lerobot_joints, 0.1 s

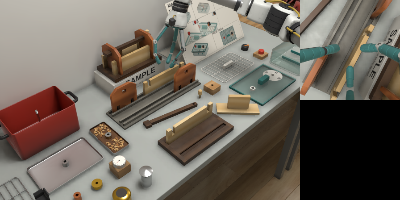R joints 91 46 -73 60 -80 94 -150, 675 -244 139, 4 37 -93, 97 -23 -4, 43, tips 0 -28 200, 24 14 200, -24 14 199. Torso joints 317. Base. Camera 64 688 865, 46 -62 -63, -82 -58 -3
{"j1.pos": 90.8, "j2.pos": 45.5, "j3.pos": -72.6, "j4.pos": 60.3, "j5.pos": -79.5, "j6.pos": 94.1, "j7.pos": -149.9, "grip.pos": 25, "thumb_x.pos": 0.0, "thumb_y.pos": -28.2, "thumb_z.pos": 199.7, "index_x.pos": 24.3, "index_y.pos": 14.0, "index_z.pos": 199.6, "middle_x.pos": -24.2, "middle_y.pos": 14.2, "middle_z.pos": 199.1, "t1.pos": 316.8, "forward.pos": 0.0, "left.pos": 0.0, "turn_left.pos": 0.0}

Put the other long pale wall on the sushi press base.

{"j1.pos": 89.4, "j2.pos": 43.6, "j3.pos": -73.4, "j4.pos": 54.1, "j5.pos": -81.0, "j6.pos": 92.4, "j7.pos": -155.3, "grip.pos": 25, "thumb_x.pos": 0.0, "thumb_y.pos": -28.8, "thumb_z.pos": 199.7, "index_x.pos": 24.5, "index_y.pos": 14.0, "index_z.pos": 199.5, "middle_x.pos": -24.2, "middle_y.pos": 14.8, "middle_z.pos": 198.9, "t1.pos": 316.7, "forward.pos": 0.0, "left.pos": 0.2, "turn_left.pos": 0.0}
